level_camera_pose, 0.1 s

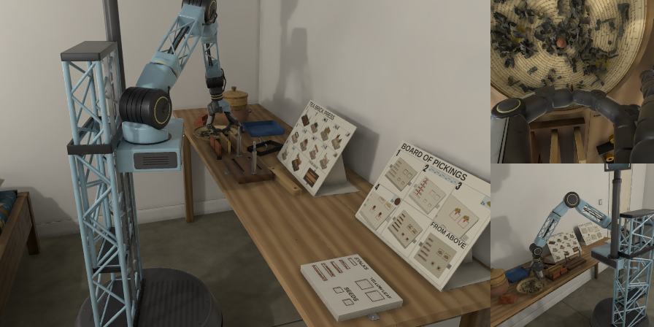R -115 702 2139, 12 99 4, 96 -12 25, 0, tips 0 -11 158, 30 104 172, 0 8 161, -30 104 172. Base. Camera 1520, 0 38 93, 100 -1 0
R471676785512599504596488525000t500500500i500500500m500500500r500500500 B500500500

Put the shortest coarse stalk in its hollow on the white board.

R473672782512599504596488525000t500504498i500495503m500492496r500495502
